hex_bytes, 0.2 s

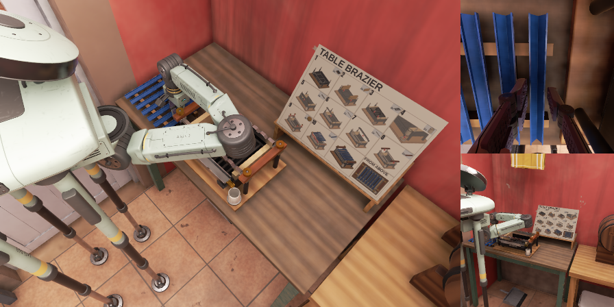R -192 978 801, 0 100 0, 69 0 -73, 29. Base. Camera 1022, 0 84 54, 100 0 0

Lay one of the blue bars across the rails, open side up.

7FD802824800800800C27800800800
